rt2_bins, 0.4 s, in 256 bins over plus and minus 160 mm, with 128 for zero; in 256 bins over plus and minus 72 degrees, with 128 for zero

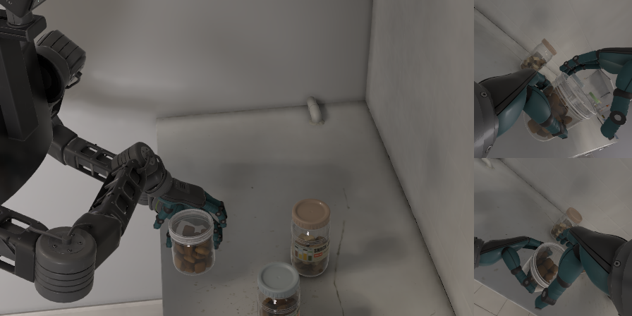R 395 126 163, -1 -1 -100, 86 50 -1, 96, tips 15 -25 116, 21 119 116, 5 119 118, -13 120 114. L 399 131 104, 44 -89 -14, -89 -45 1, 91, tips 14 9 124, 21 -97 125, 3 -97 125, -13 -96 122. Base. Camera 981 -1034 1349, -29 73 -61, 94 35 -3

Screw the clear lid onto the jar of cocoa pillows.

0 128 129 125 128 128 128 0 128 133 130 128 123 131 128 126 130 128 124 130 128 128 128 128 128 128 53 128 128 128 128 128 128 128 128 128 128 128 128 128 128 128
